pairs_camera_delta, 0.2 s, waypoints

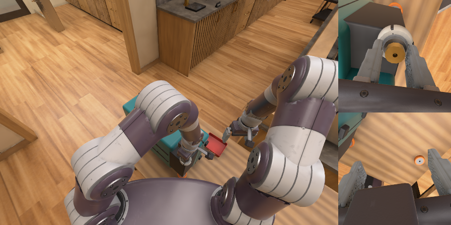R 308 124 717, 0 60 80, 100 0 0, 94. L 82 210 728, 0 60 80, -66 60 -45, 35. Base. Camera 1039, 0 -60 -80

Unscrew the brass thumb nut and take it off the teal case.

R: position x=+0 y=+0 z=+0 | L: position x=+0 y=+0 z=+1 rotation rx=-0.5 ry=+16.9 rz=+22.9 | base forward=+0 left=+0 turn_left=+0.0
